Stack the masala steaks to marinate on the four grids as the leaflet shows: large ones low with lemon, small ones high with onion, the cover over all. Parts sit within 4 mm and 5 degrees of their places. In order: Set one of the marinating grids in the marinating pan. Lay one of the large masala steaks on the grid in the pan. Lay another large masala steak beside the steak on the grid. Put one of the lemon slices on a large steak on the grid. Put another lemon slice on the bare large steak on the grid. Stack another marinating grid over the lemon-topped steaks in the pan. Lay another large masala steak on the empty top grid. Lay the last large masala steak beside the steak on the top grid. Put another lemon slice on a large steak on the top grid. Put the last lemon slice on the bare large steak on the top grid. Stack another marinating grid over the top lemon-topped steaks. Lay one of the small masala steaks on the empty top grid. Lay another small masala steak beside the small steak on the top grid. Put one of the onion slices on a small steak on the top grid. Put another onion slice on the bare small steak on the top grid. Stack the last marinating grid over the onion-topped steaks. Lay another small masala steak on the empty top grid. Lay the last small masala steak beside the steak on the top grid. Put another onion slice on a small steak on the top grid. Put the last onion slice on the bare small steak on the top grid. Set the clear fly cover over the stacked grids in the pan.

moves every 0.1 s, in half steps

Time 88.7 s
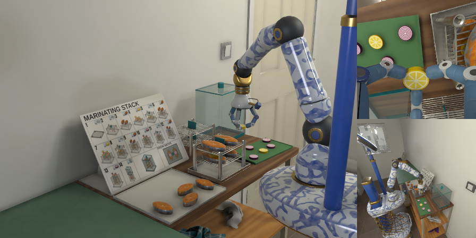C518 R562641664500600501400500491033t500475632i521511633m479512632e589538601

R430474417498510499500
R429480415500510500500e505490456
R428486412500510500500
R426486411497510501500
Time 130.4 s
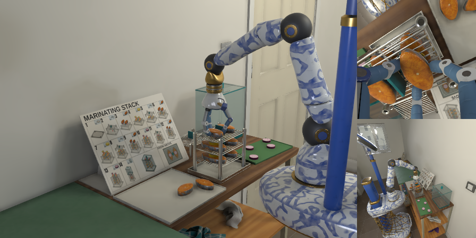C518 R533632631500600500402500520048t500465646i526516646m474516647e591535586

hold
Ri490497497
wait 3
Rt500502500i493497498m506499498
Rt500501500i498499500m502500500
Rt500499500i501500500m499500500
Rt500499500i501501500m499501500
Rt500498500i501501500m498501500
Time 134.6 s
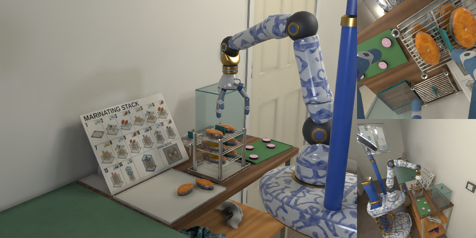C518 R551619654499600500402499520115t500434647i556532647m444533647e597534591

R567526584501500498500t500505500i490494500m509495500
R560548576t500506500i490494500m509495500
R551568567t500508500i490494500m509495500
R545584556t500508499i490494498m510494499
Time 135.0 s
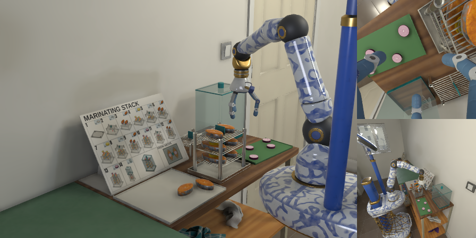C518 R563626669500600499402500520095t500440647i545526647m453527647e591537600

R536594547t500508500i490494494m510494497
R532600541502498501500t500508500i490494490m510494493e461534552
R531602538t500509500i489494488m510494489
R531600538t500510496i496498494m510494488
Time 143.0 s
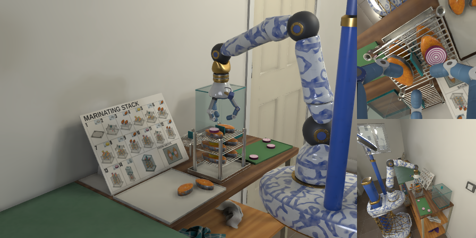C518 R539623637499600500402500520044t500470632i526515632m474515632e597533587

R565516578
R565526578
R565528578
R565528578e475510526
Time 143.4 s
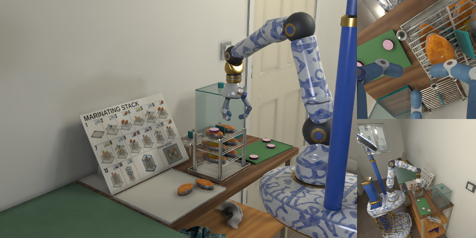C518 R555628656499600499402500520044t500470632i526515632m474515632e595534592

R565528578
R565528578
R565530578
R564536577
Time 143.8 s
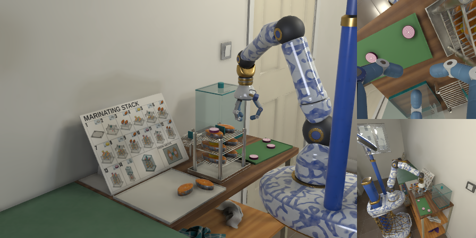C518 R569635673500600499402500520044t500470632i526515632m474515632e590538600

R562540577
R561544574
R560550571
R557554568
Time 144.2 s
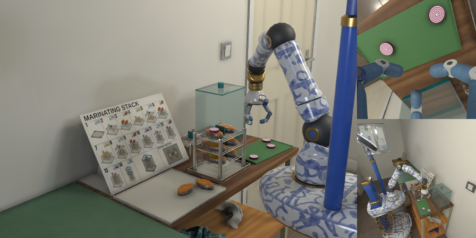C518 R582645688500600499402500520044t500470632i526515632m474515632e586544614

R555558567
R553562566
R550562563e501552569
R550562563502500501500e507554567
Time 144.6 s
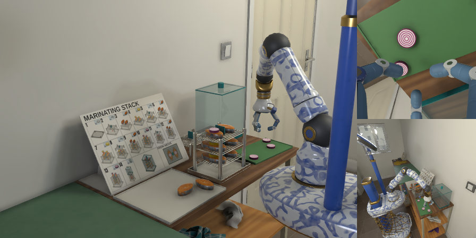C518 R594658702500600499402500520044t500470632i526515632m474515632e586554630

R542558552e511548558
R532552536e510540544
R517536521
R505516509
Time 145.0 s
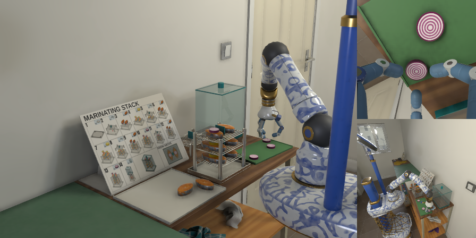C518 R600667709500600500402500519044t500470632i526515632m474515632e588563640

hold
hold
hold
hold
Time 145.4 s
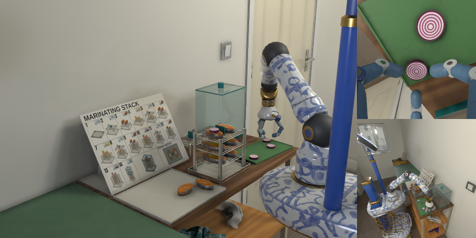C518 R600667709500600500402500520044t500470632i526515632m474515632e588563640

R501514498
R501526498
R501530498
R501524498500498500500
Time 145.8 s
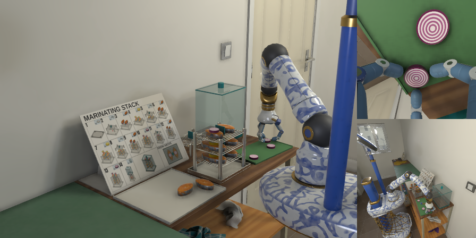C518 R600672709500600500402500519044t500470632i526515632m474515632e588565641

R501514498
R500504500500500500500
Rm500501501
Ri500501501
Rt500504501i498499501m502500501
Rt500506501i496498501m504498501
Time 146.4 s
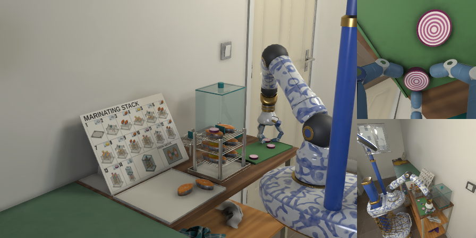C518 R600673709500600500402500519044t500470632i526515632m474515632e588566642

hold
Rt500504500i495498500m504498500
Rt500503500i495498500m504498500
Rt500500499i498499500m501500500
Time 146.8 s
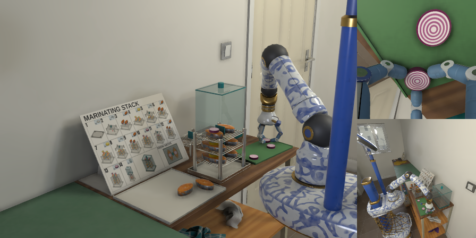C518 R600673709500600500402500519036t500475633i523513633m477513633e588566642

Ri497498499m503498499
Rt500501498i496498498m504497498
Rm504498498
Rt500503499i496498498m504498498
R502498501
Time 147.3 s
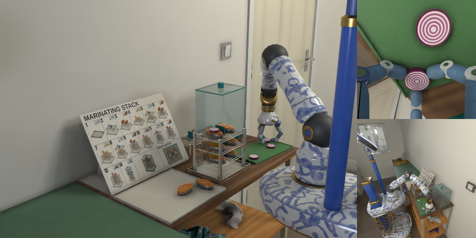C518 R600673709500600500402500519034t500475632i522512632m478512632e588566642

R499484497
R494468493500498500500t500502499
R478456472500490500500
R458450452500480500500
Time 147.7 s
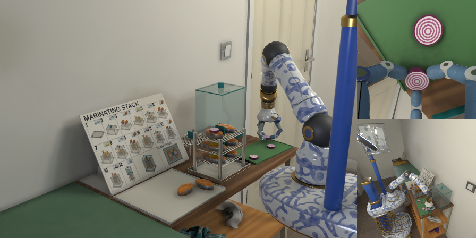C518 R598668706500600500401500516034t500476632i522512632m478512632e588562638

R445444433500472500500
R439442426498470499500
R437444425498470499500
R436446424498468499500e495452425
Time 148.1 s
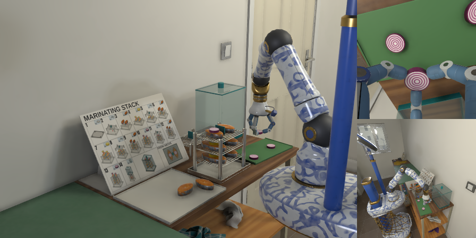C518 R586656692500600501400500495034t500476632i522512632m478512632e587549623

R436446423498468499500
R436444424497468501500
R437444425497468501500
R437444425498468499500
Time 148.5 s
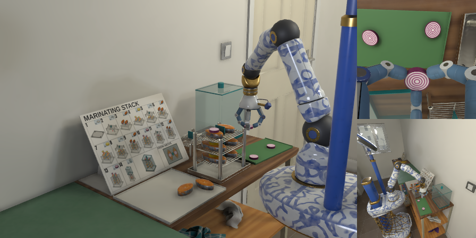C518 R574646678500600501403500475034t500476632i522512632m478512632e589540607

R436446424498470499500
R436446424498470499500
R436446423498468499500
R436448423498468499500
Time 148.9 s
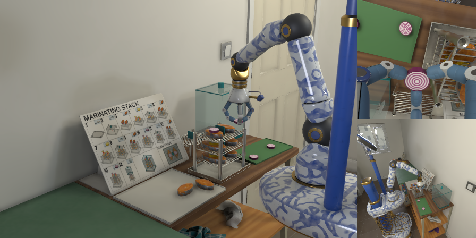C518 R559633660500600501413501451034t500476632i522512632m478512632e595535596

R437454425497470501500
R441466431497474501500
R459496450498482499500
R476522471498490499500i497497498
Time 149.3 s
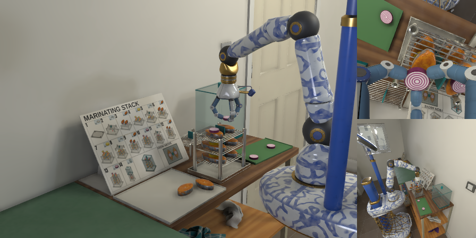C518 R547627646500600501423501436034t500476632i522512632m478512632e598533590

R491522491
hold
hold
R502508501
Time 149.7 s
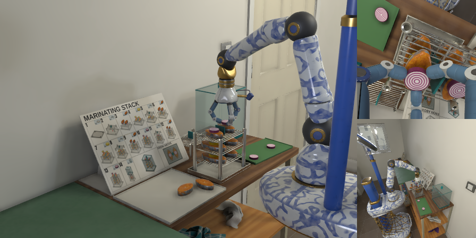C518 R546630644500600500424500435034t500476632i522512632m478512632e596534591

R502514501
R500514500
R500512500
hold
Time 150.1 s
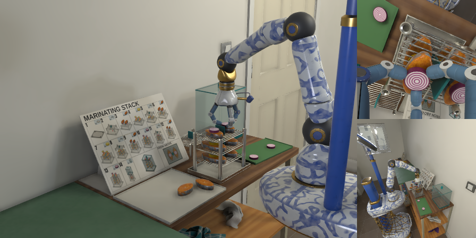C518 R546633645500600500424500435034t500476632i522512632m478512632e595534591

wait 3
R500502500t500501500i497499499m503498499
Ri499499500m501499500
Rt500499500i501500500m499500500
Rt500499500i501501500m499501500
Rt500498500i502501500m498501500
Rt500497500i503502500m497502500
Rt500494500i505503501m495503501
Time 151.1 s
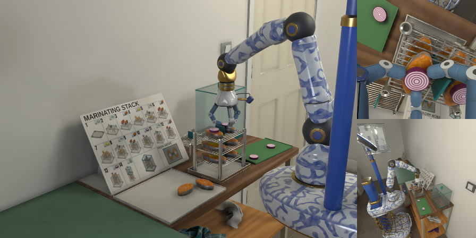C518 R546633645500600500424500435037t500473632i524512631m477513631e595534592

Rt500495500i505504501m494504502
Ri505504501m494504502
Ri504504501m495504502
R500498500i503503502m495503503
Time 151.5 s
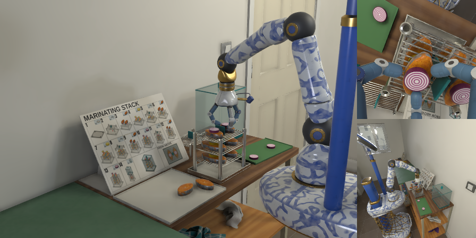C518 R546633645500600500424500435047t500469632i528515632m473515631e595534592

R500480500m496503503
R499462502i500501501
R499448502i498499500m501500500
R500446500i498498499m503498498
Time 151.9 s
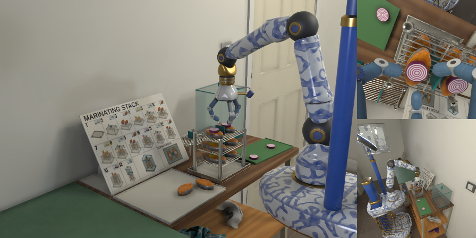C518 R546626645500600500424500435052t500468632i529518633m469518634e598533590

R500464500
Rm502498499
Rm501499500
R500500500
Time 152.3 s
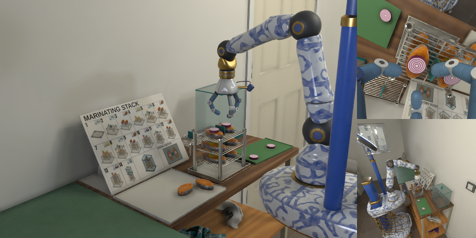C518 R546621645500600500424500435048t500468632i528516632m472516633e599533589

hold
Rt500494506i505503506m495503506
Rt500480513i518511513m482511513
Rt500462515i529517515m471517515
Rt500460509i533519509m466520509
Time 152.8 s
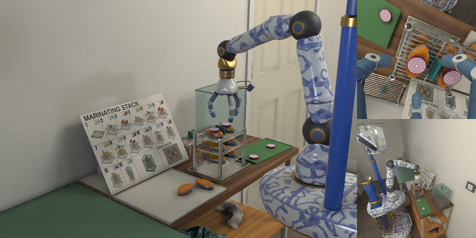C518 R546621645500600500424500435099t500441648i549529647m451528647e599533589

Rt500472502
Rt500484498i516509498m484509498
hold
Ri505503499
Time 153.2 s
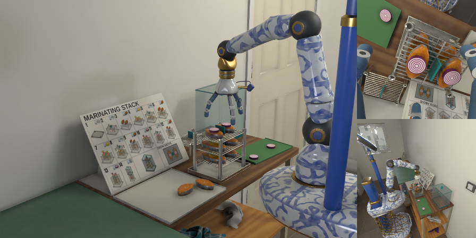C518 R546621645500600500424500435142t500419647i570540646m430540647e599533589

hold
hold
R486494522500498500500t500509500i494497500m505497500
R468490545500496500500t500513500i489494500m510494500
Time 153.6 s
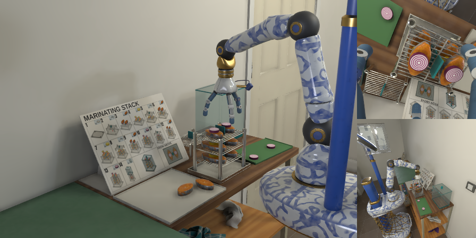C518 R544620648500600500425500434140t500423647i568539647m432539647e598533590

R454500567500494500500t500512500i490494500m511494500
R445514578502494501500t500508500i490494500m510494500e424534546
R442524583502494501500t500506500i490494500m510494500e421542552
R440530583501494503500t500505500i490494500m510494500
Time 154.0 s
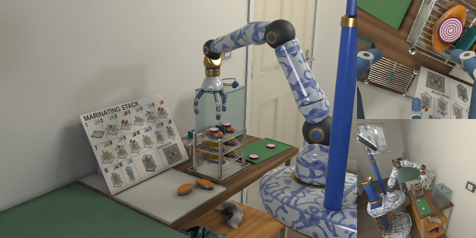C518 R533623664501600500428500431112t500434647i555532647m445531647e582540600

R443538582501494503500t500505500i490494500m510494500
R444544580501494503500t500506500i490494500m510494500
R446552574502494501500t500507500i490494500m510494500
R449560573501494503500t500508500i490494500m510494500
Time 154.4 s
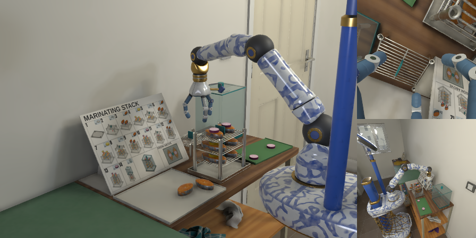C518 R521633681501600499431500427089t500442647i543525647m457525647e569554615

R454568567501494503500t500509500i490494500m510494500
R460570559503494503500t500509500i490494500m510494500
R469564543503494503500t500509500i489494500m511494500
R480550530t500510500i489494500m511494500
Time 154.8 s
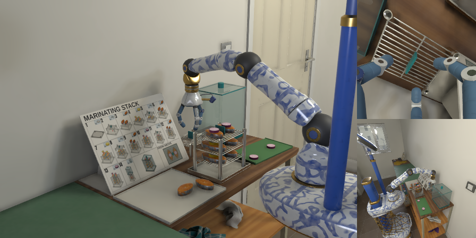C518 R514647692500600500435500424064t500453647i532518647m469518647e562570627

R489530515t500512500i489494500m511494500
Rt500512500i489494500m511494500
Rt500513500i495497500m505497500
Rt500513500i495497500m505497500
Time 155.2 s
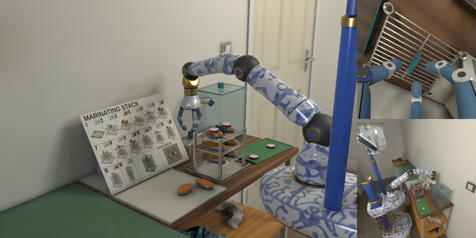C518 R513649693499600500435500424038t500468647i521512647m479512647e561573629

Rt500513500i497498500
Rt500502499i494497498m505497498
Rt500503498i492495497m508495497
R500502500t500502500i499499500m501499500
